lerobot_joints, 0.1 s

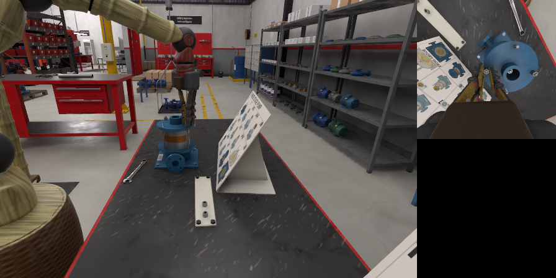R joints -23 9 21 81 0 68 155, 574 228 187, 1 1 -100, -74 67 0, 12. Torso joints 48. Camera 552 -614 435, 11 93 -36, 99 -12 1
{"j1.pos": -22.6, "j2.pos": 8.5, "j3.pos": 20.8, "j4.pos": 81.4, "j5.pos": 0.2, "j6.pos": 68.1, "j7.pos": 154.8, "grip.pos": 9, "t1.pos": 48.0}

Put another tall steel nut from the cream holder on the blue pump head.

{"j1.pos": -22.7, "j2.pos": 8.7, "j3.pos": 20.9, "j4.pos": 81.3, "j5.pos": 0.0, "j6.pos": 68.1, "j7.pos": 165.4, "grip.pos": 21, "t1.pos": 48.0}
